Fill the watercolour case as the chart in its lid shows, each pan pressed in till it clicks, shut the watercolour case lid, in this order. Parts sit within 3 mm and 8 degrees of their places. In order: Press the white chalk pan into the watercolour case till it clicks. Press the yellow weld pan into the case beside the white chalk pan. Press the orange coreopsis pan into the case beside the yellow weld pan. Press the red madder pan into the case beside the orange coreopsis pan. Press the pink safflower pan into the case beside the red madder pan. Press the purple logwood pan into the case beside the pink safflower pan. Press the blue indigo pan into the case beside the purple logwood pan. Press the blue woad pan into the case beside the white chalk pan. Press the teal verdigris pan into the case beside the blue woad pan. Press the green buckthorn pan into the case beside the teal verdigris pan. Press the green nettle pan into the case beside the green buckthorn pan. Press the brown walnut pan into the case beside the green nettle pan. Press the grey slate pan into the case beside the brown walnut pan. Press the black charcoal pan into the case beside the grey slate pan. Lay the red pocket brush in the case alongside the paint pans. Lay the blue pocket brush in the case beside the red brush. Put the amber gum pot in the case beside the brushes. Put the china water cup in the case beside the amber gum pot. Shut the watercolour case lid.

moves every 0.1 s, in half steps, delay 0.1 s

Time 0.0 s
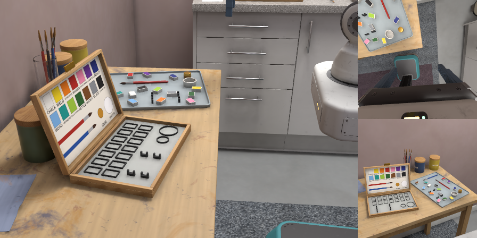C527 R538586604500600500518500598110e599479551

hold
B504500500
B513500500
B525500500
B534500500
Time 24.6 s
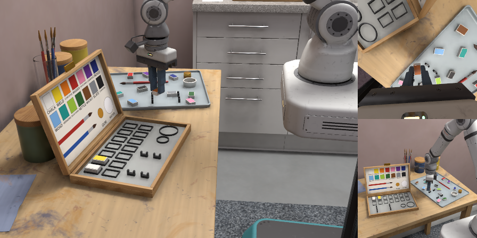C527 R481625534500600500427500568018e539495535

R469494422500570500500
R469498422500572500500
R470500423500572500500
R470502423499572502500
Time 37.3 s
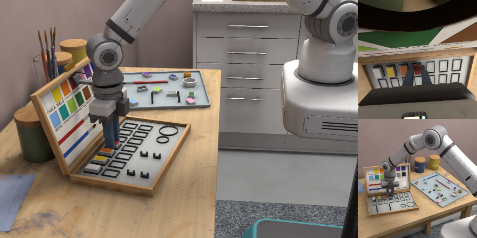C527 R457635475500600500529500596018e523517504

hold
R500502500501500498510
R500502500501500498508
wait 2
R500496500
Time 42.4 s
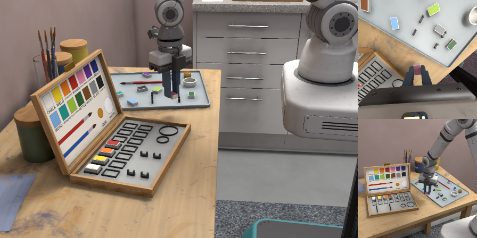C527 R492624524501600500578499563018e544491529

R419500403500452500500
R418502402498450499500
R419504403497454501500
R429510413499464502500
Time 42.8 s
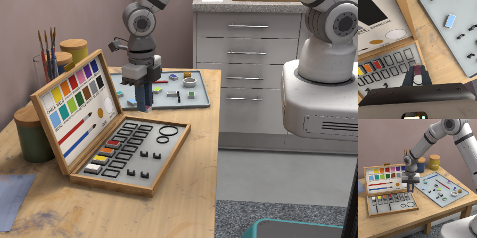C527 R472624500501600501546499589018e535500518

R443518429499478502500
R463528453499490502500
R483530478
R496520495
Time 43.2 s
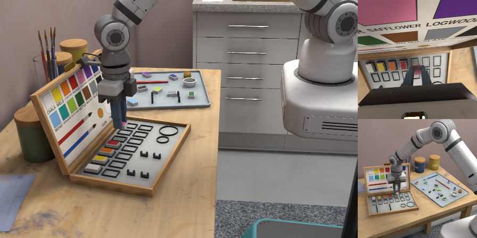C527 R460628485500600500529500596018e527510509

hold
R499500502500500500500
hold
R500502500
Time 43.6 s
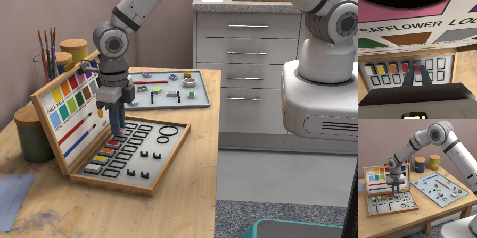C527 R459630484500600500529500596018e526512509

R500512500
R500520500
R500520500
R502516501
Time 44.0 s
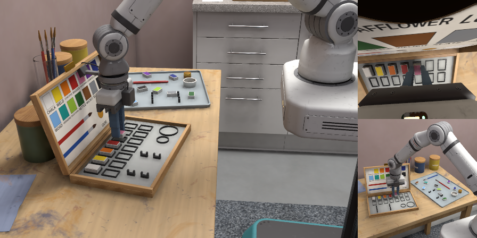C527 R459633484500600500529500596018e525513508

R502518501
R500524500
R500534500
R500542500
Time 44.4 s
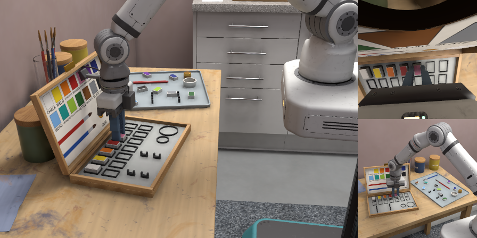C527 R459635484499600500529500596018e524514508

R499542502
R499538502
R499524502
R499508502
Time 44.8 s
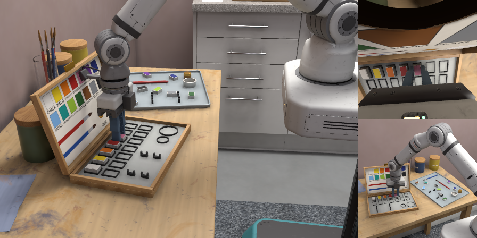C527 R459635484499600500529500596018e524514508

R500504500
hold
hold
R499504502501502498510
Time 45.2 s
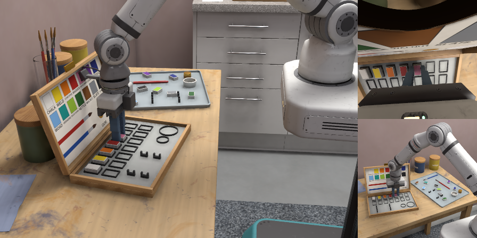C527 R459635484499600500529500596018e524514508

R499504502501502498508
hold
hold
hold
R503498499500500500500
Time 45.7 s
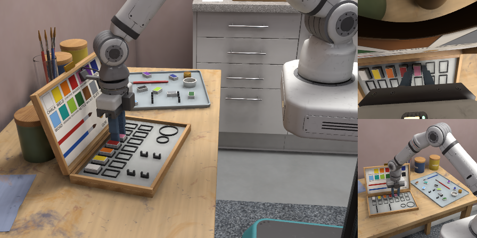C527 R459636484500600500530500596026e524514508

R502490501
R500476500
R503460514
R512448541
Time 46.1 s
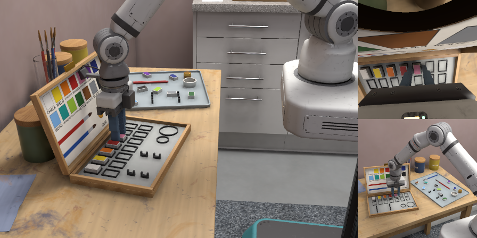C527 R459633484500600500530500596026e525513508

R523454573
R532472600
R536490617
R537498622
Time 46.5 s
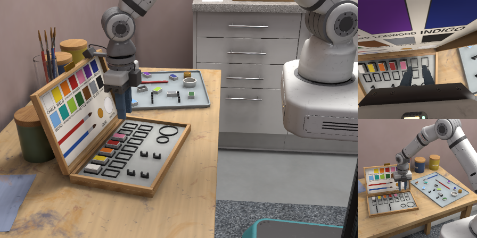C527 R464625498500600500530500596026e530504517

R534500623500502500500
R530500622500508500500
R524500624501518498500
R519500625501528498500
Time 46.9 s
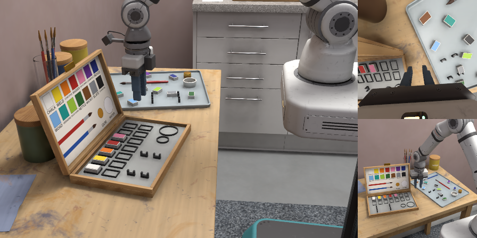C527 R470624525499600499532501595026e534498530

R512500625501534498500
R506498626502538501500
R499500627502538501500
R492500627500538500500
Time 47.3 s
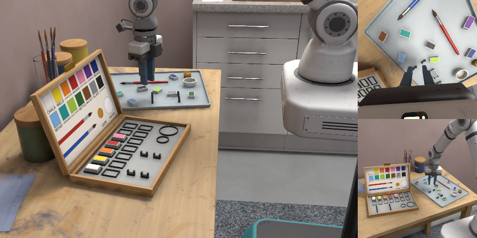C527 R473624552500600500553500585026e536497544

R487500626501538498500
R487502626503538499500
R488508617502532501500
R490518602500522500500
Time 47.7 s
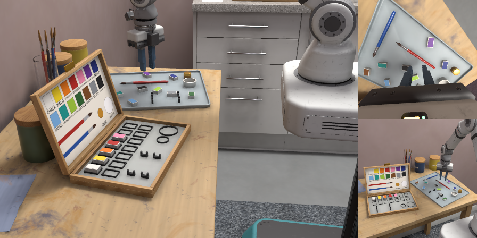C527 R471624579500600500575500567026e534501558

R492528573500512500500
R496532537502506501500
R498526511
R499514502
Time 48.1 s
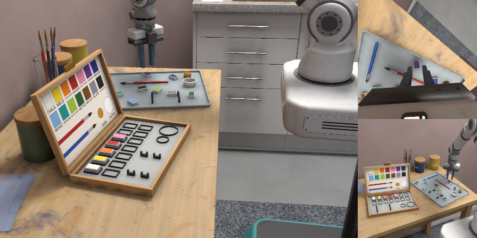C527 R469630595500600499582500557026e531508567

hold
hold
R501498498
hold
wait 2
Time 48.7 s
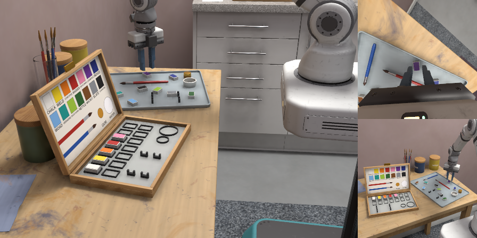C527 R469631595500600500582500557026e531509567

R501498498
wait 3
R497504501
R496508500500498500500
R496514500
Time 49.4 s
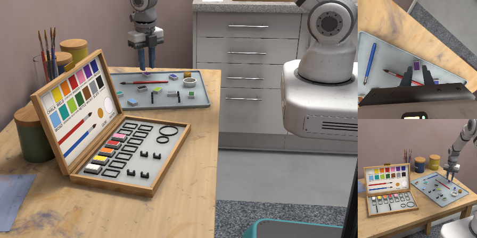C527 R469632595500600500582500557026e531509567

R498518499
R501520498
R501520498
R500514500
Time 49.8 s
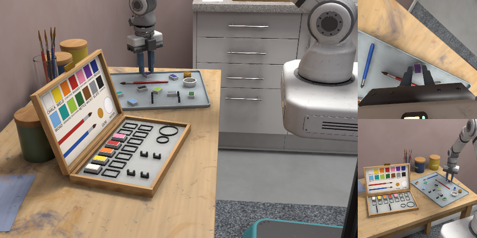C527 R469635595500600500581500558026e529511568

hold
hold
hold
R500500500500500500474
hold
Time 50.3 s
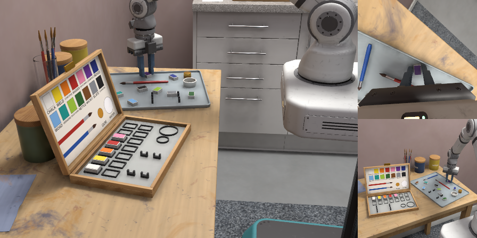C527 R469637595500600500581500558026e528512568

hold
hold
hold
hold
R502490501
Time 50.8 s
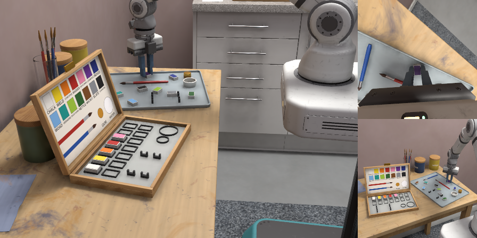C527 R469637595500600500581500558018e528512568

R503472499
R503454483500496500500
R505440458500490500500
R510448424501478498500
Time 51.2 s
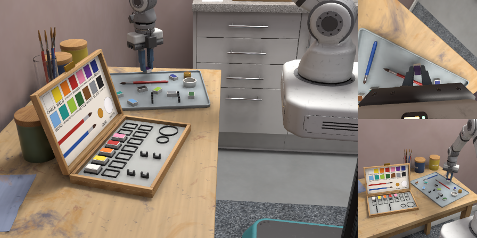C527 R469630593500600500580500560018e530509567

R514468394501468498500
R517486374498462499500
R516496369498458499500
R516500369498458499500
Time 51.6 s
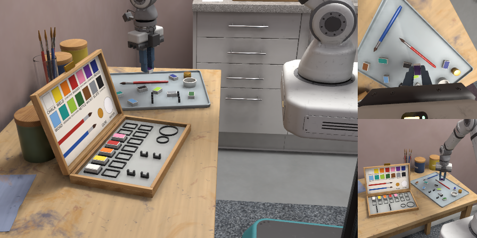C527 R472624569500600500564500577018e535500554

R513500369500458500500
R509500369500460500500
R500498368497464501500
R490500369497474501500
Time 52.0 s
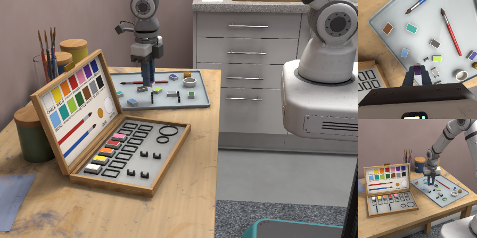C527 R474624541500600501537499593018e536496540

R480500370
R472500372
R461500374
R457506384
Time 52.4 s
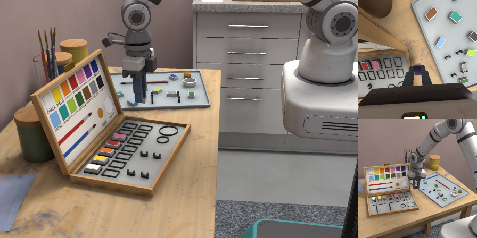C527 R470624513500600501530499596018e535498526

R458514396
R470522423
R484530457
R493526484
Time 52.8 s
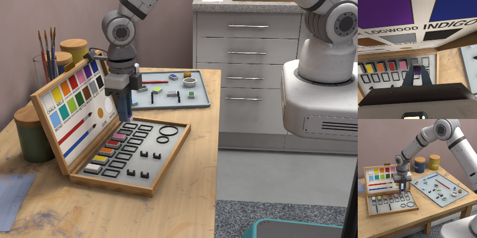C527 R463628494500600500530500595018e529506515

R498512496
hold
hold
R500500500
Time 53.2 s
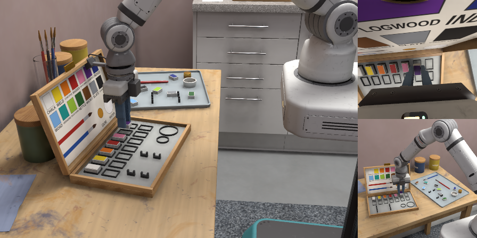C527 R462630493500600500530500595018e527508513

hold
R500500500
hold
R499500502
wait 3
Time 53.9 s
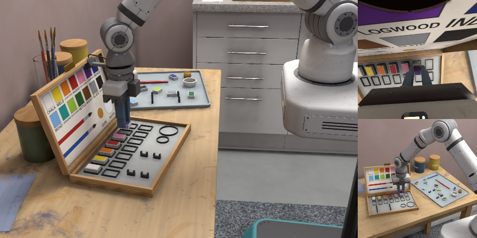C527 R462630493500600500530500595018e527508513

R500512500500498500500
R500522500
R500524500
R502518501
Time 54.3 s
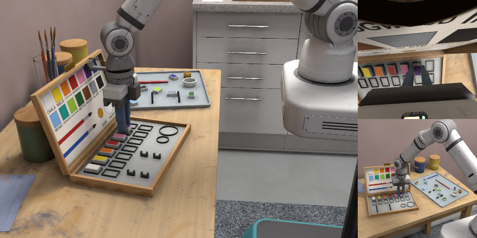C527 R462633493500600500529500596018e526510513

R502518501
R502524501
R500534500
R502540501
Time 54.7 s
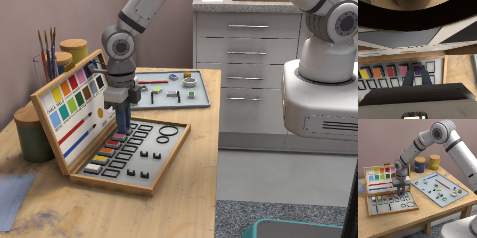C527 R462635493499600500529501596018e525511513

R502542501
R502538501
R502524501
R502508501
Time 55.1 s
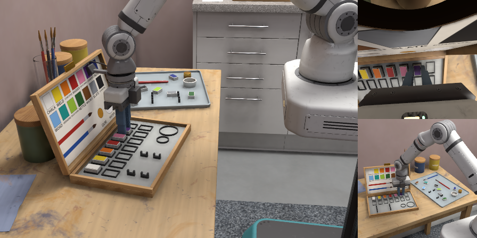C527 R462635493499600500529501596018e525511512

R502504501
hold
hold
R502504501501500498510
R502504501501500498508
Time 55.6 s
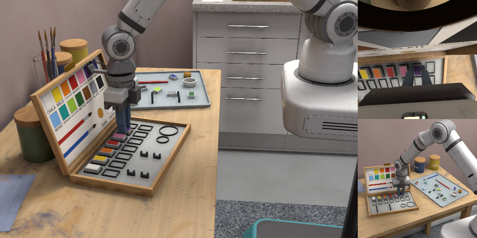C527 R462635493499600500529501596018e525511513

hold
R500502500
R500492500
R500476500
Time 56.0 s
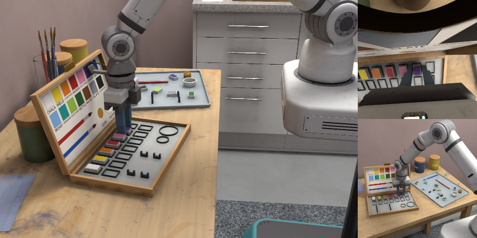C527 R462635493500600500529500596026e525511513

R505460515
R512448541
R523456573
R533474603
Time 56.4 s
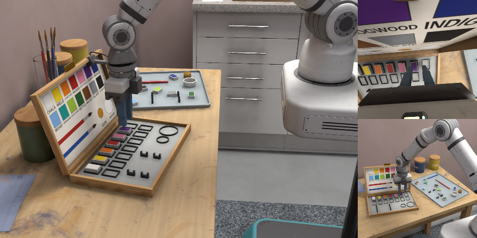C527 R463628497500600500529500596026e529506515

R538490618
R537496622
R537498622501508498500
R539500623501520498500
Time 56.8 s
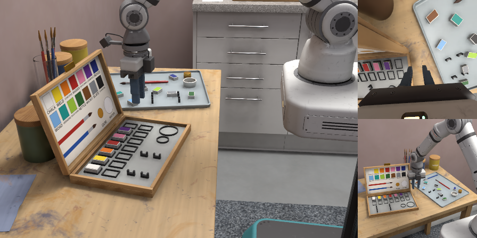C527 R470624520499600500529500596026e534498528

R539500623500530500500
R539500623500536500500
R538500620501540498500
R538500620503542499500
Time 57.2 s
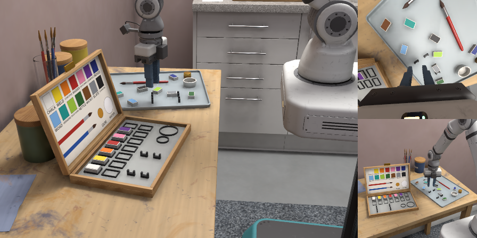C527 R478624547500600499547501588026e538495541

R537500622503544499500
R539500623500544500500
R535508614500536500500
R530518599501526498500
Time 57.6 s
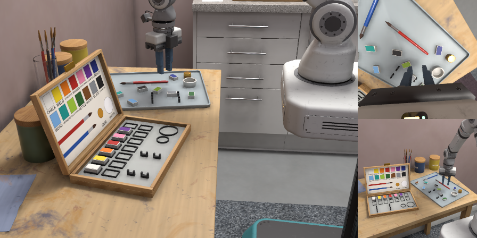C527 R485624570500600500570500572026e543494555

R522528570503516499500
R510534537
R504530512
hold
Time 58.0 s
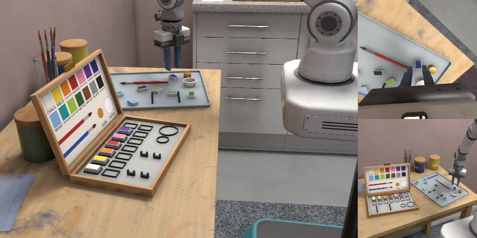C527 R491630589500600500581500558026e542497564

R500502500500500500500
hold
hold
R500512500
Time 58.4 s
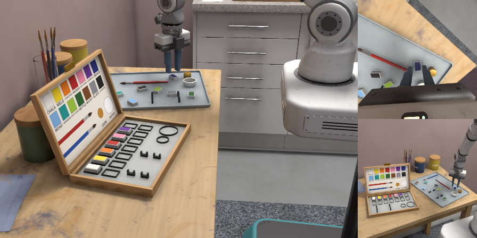C527 R491632589500600500581500559026e541498565

R502522501
R502526501
R499520502
R500512500
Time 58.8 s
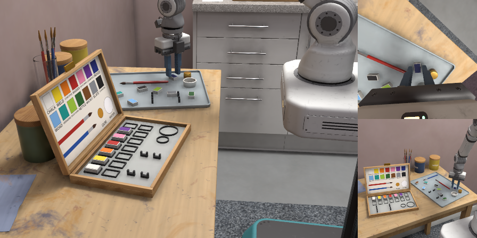C527 R491635589500600500581500559026e539500566

hold
hold
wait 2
R500500500500500500474
hold
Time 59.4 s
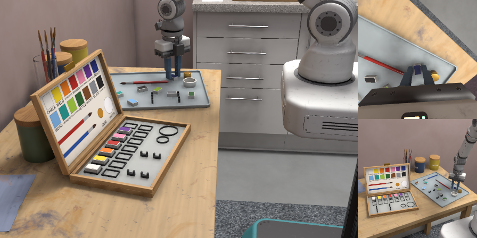C527 R491637589500600500581500559026e538501566

hold
hold
R500496500
R500482500
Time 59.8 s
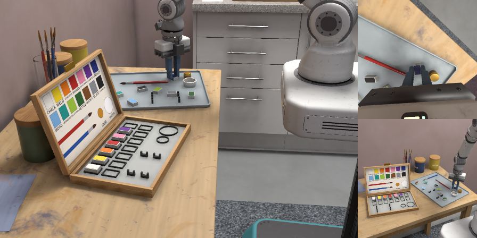C527 R491637589500600500581500559018e538501566

R499464494500498500500
R492448471500490500500
R482442442500482500500
R473458408500468500500
